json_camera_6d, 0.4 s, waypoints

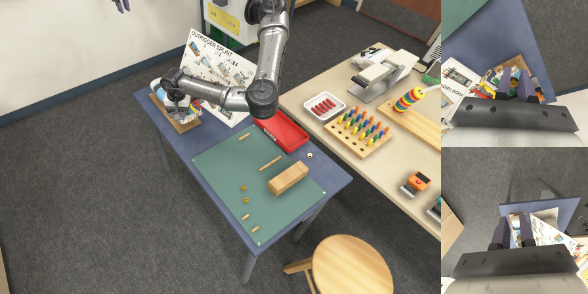R -442 -633 1205, 1 59 80, 77 -52 38, 20. L -165 -131 1077, 1 60 80, -100 -6 5, 17. Base. Camera 927, -1 -60 -80
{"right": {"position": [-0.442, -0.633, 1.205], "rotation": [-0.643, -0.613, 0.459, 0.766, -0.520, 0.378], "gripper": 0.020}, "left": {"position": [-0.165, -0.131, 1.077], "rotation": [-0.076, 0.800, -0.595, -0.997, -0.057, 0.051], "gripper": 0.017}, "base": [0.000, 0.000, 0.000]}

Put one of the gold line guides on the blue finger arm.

{"right": {"position": [-0.442, -0.633, 1.204], "rotation": [-0.643, -0.613, 0.459, 0.766, -0.520, 0.378], "gripper": 0.020}, "left": {"position": [-0.165, -0.131, 1.077], "rotation": [-0.076, 0.800, -0.595, -0.997, -0.057, 0.051], "gripper": 0.032}, "base": [-0.001, 0.000, 0.000]}
